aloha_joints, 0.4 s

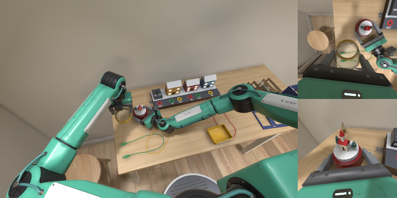R joints 60 -11 -118 60 -18 -46 -66, 615 256 21, 78 50 -38, 54 -84 0, 96. L joints 49 59 -54 108 -109 95 32, 539 357 198, 1 0 -100, -17 -99 0, 79. Torso joints 750. Base. Camera 135 318 817, 58 -14 -81, -25 -97 -1
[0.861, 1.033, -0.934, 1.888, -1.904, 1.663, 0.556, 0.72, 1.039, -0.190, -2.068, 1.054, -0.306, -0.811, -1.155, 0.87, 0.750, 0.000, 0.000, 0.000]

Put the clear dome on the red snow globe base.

[0.910, 0.898, -0.929, 1.815, -1.943, 1.739, 0.890, 0.63, 1.039, -0.192, -2.069, 1.053, -0.305, -0.812, -1.158, 0.78, 0.750, 0.000, 0.000, 0.000]
